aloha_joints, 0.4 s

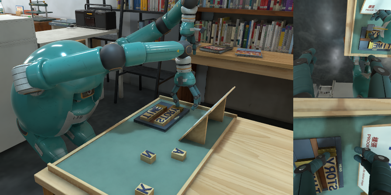R joints 149 9 -94 48 110 -85 68, 553 185 797, 14 -1 -99, 99 1 14, 60, tips 0 -39 145, 12 38 146, -12 38 147. L joints 160 94 -88 98 -63 115 -48, 464 340 974, 0 0 -100, 0 -100 0, 126, tips 0 75 145, 12 -74 147, -12 -74 147. Torso joints 228. Base. Camera 953 -725 1242, -51 77 -39, 83 56 1
[2.799, 1.644, -1.544, 1.709, -1.102, 2.006, -0.842, 1.00, 0.000, 0.075, 0.145, 0.012, -0.074, 0.147, -0.012, -0.074, 0.147, 2.602, 0.156, -1.639, 0.842, 1.922, -1.478, 1.194, 0.47, 0.000, -0.039, 0.145, 0.012, 0.038, 0.146, -0.012, 0.038, 0.147, 0.228, 0.000, 0.000, 0.000]

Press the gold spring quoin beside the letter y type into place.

[2.796, 1.641, -1.545, 1.703, -1.104, 2.005, -0.847, 1.00, 0.000, 0.075, 0.145, 0.012, -0.074, 0.147, -0.012, -0.074, 0.147, 2.577, 0.149, -1.648, 0.848, 1.907, -1.453, 1.201, 0.48, 0.000, -0.039, 0.145, 0.012, 0.038, 0.147, -0.012, 0.038, 0.147, 0.228, 0.000, 0.000, 0.000]
